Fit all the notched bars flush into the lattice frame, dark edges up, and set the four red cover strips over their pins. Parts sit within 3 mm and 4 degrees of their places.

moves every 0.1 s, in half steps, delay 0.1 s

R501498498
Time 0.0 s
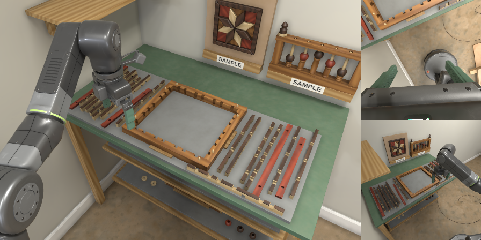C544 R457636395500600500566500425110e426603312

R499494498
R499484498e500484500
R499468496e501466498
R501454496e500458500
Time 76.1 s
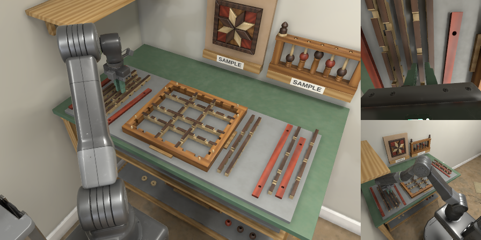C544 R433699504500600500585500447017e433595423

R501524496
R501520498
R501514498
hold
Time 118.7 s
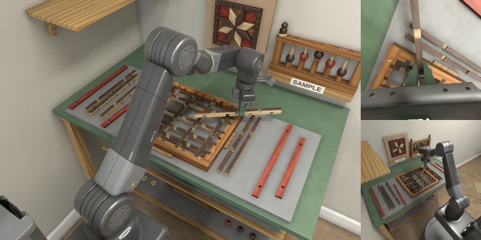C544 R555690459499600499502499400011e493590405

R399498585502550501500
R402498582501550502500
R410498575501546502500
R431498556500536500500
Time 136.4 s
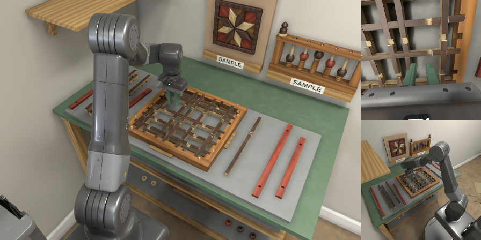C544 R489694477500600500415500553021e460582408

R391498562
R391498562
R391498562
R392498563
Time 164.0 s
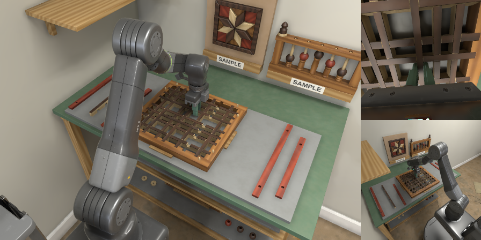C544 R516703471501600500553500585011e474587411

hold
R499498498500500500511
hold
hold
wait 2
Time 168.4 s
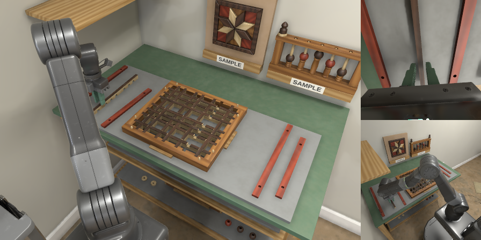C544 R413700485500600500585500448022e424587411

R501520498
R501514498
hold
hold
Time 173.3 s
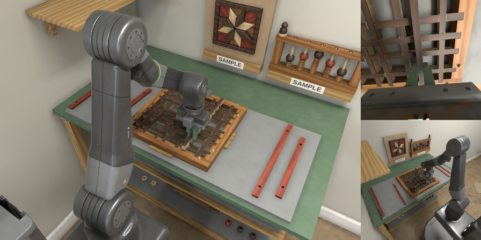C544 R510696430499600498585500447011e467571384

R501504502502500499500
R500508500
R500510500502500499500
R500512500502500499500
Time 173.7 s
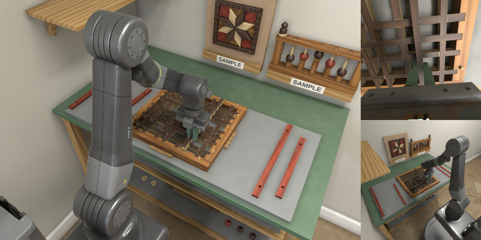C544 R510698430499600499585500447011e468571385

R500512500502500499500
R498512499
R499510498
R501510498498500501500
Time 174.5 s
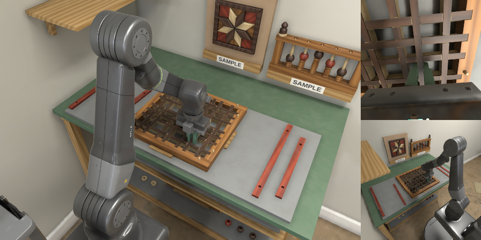C544 R510703430500600499585500447011e469573388

hold
R500500500
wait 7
R500500500500500500510
R500500500500500500507
hold
hold
hold
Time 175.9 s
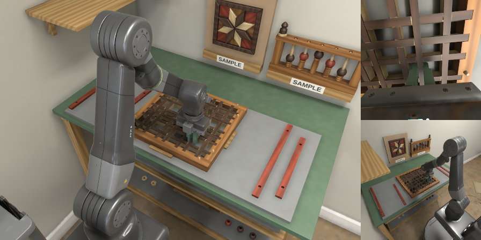C544 R510703430500600500585500447012e469573388

R499498498
hold
hold
hold
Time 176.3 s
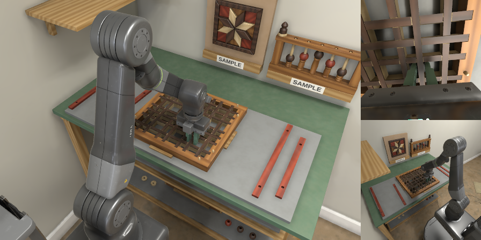C544 R510703430500600499585500447018e469573388

R499484498
R501466498
R512448495500500500500
R530444487500500500514
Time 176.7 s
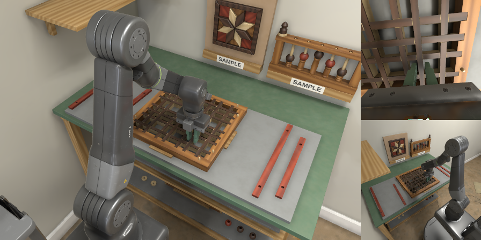C544 R510698430500600499585500447018e468572385

R563460473
R593484460
R616498454
R625500450
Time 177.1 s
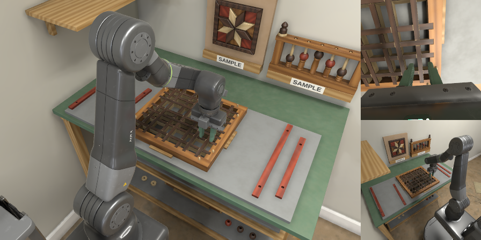C544 R526691424499600500585500447032e471571380

R628500447
R628500445
R630500447
R630500447
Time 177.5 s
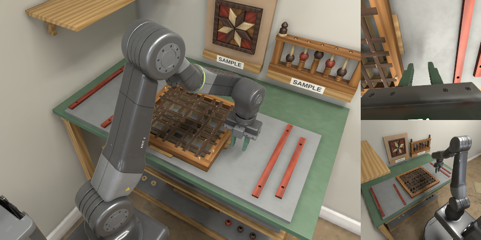C544 R553691413499600500585501447032e486575380

R630502447501500498500
R625508448
R614524453
R595540461
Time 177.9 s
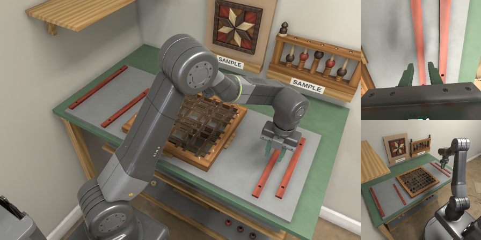C544 R580693402499600500585501447032e503583379

R562540475
R530528487
R507512496
hold
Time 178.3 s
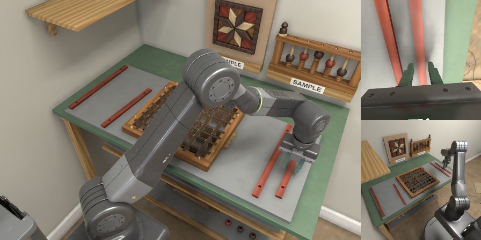C544 R592700397499600500585501447032e516592379

hold
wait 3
R496496501
hold
hold
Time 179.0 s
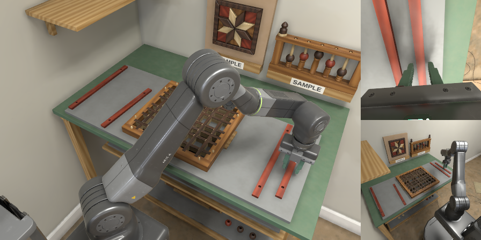C544 R592701397500600500585500447032e516592379

hold
R501502502
R503506505
R501508504
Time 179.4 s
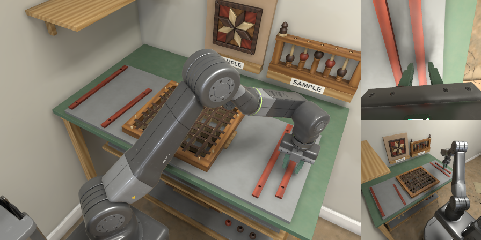C544 R593701397500600500585500447032e516593379

R499508502
R498512499
R496516499
R496514499
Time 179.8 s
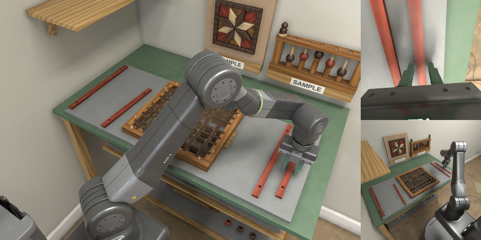C544 R593704398500600500585500447032e517594380

R498508499
R498504499
hold
hold
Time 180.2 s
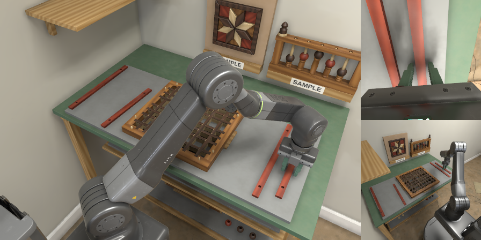C544 R593706398500600500585500447032e518595381

R498498499501500498468
hold
hold
hold
hold
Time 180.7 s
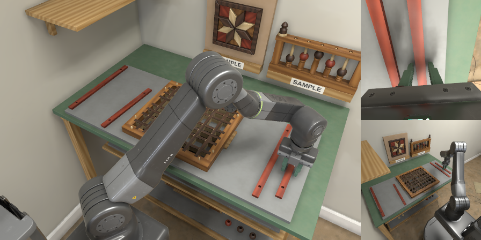C544 R593706398500600500585500447029e518595381

hold
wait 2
R491480504
R479458511
R454436525
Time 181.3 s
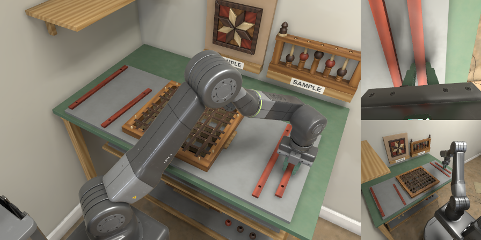C544 R592703398500600500585500447021e517594380

R431426542
R409444555
R395472561
R390490564
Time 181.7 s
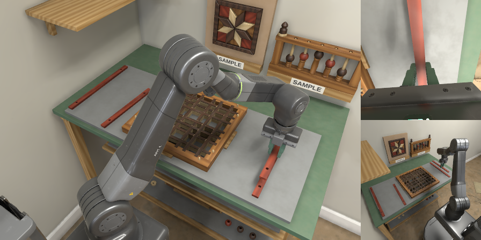C544 R576691408501600500585499447021e504584381

R390496566
R390498566
R392500565
R404504557
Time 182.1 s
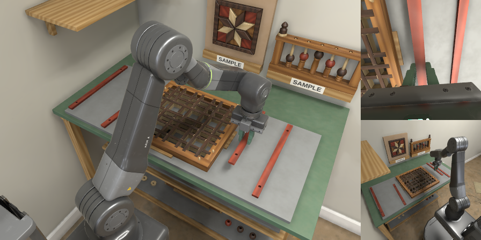C544 R553691423501600500585499447021e490578384

R419512547
R446514531
R471512515
R488506505
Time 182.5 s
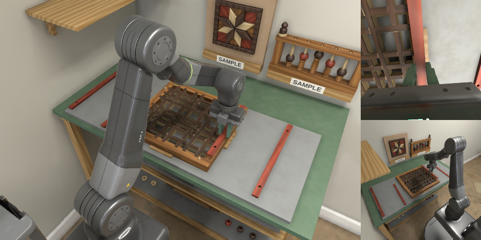C544 R539693432501600500585499447021e482576388

R496500501502500501500
hold
hold
hold
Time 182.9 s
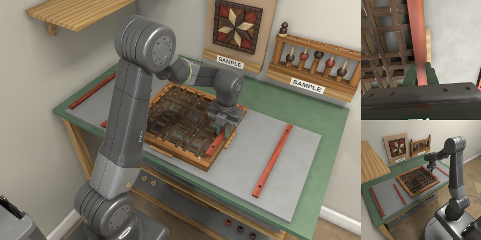C544 R538694432500600501585500447021e481576388

hold
R501500498
hold
hold
R499498498
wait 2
R499500498
R498506499
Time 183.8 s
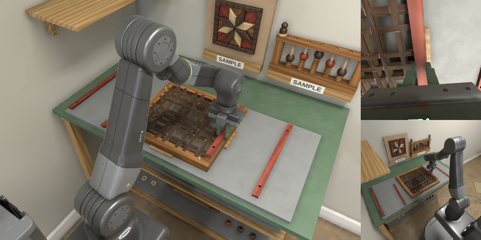C544 R538694432500600501585500447021e482576388

R498508499
R498510499
R500508500500500500500
R500508500
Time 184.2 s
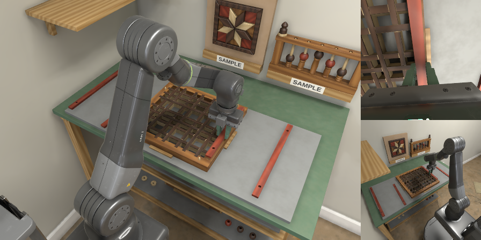C544 R538696432500600501585500447021e482577389

R499508498
R499510498
hold
R498502499
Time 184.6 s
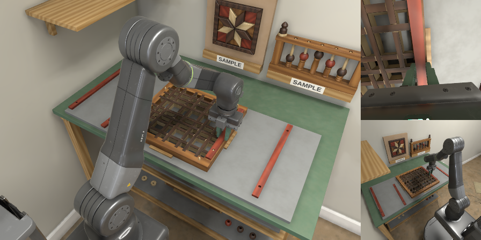C544 R538698432500600500585500447021e483578390

hold
hold
R498498499
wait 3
R499498498500500500511
hold
hold
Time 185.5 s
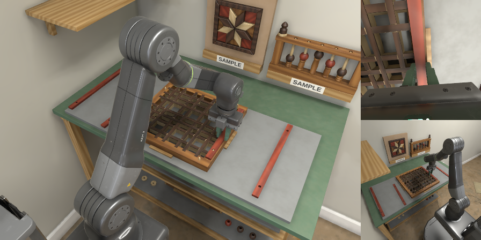C544 R538698432500600500585500447021e483578390

hold
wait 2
R498486499
R501472498
R509466490
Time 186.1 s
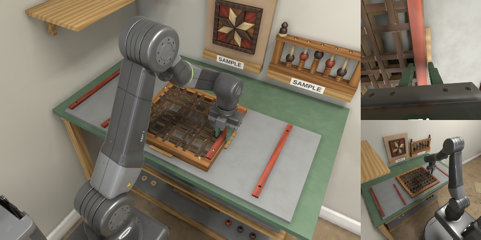C544 R538697432500600500585500447032e483577390

R520470480
R539482461
R560494444
R577498429
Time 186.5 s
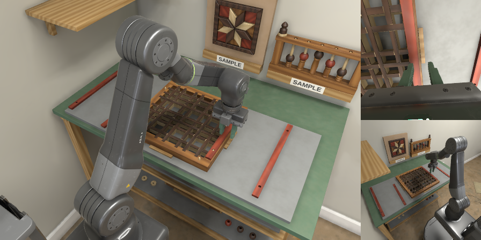C544 R543692428500600500585500447032e483576386

R582500422
R583502421
R582506422
R575524429498502499500
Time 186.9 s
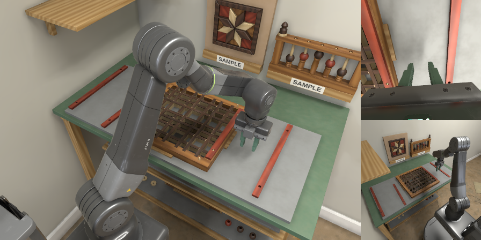C544 R560692412500600501585501447032e492578381

R561540440
R539540461
R520528480
R506512493
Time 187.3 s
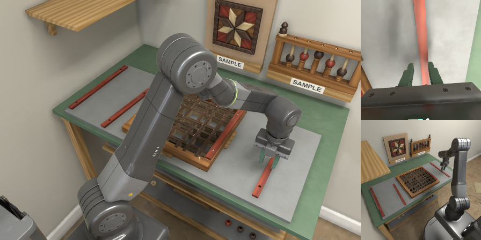C544 R574699400499600500584501446032e503583379

hold
hold
hold
hold
hold
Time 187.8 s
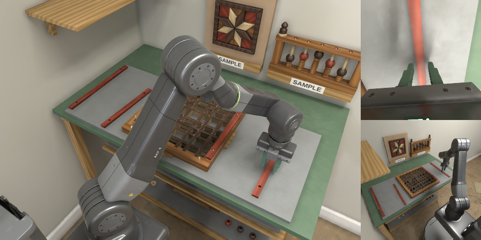C544 R575701399500600500584500446032e505584379

R496498501
hold
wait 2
R498504499
R499512498
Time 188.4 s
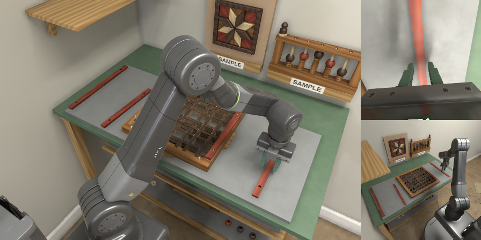C544 R574701399500600500584500446032e505584379

R497518497
R496516499
R498512499
R498510499
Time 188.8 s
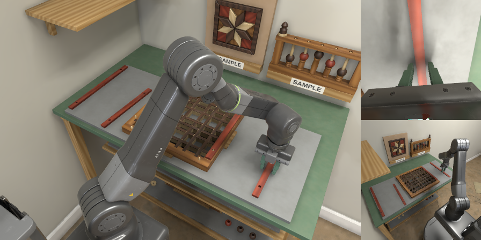C544 R574704399500600500584500446032e506585380

hold
hold
R498498499501500498468
hold
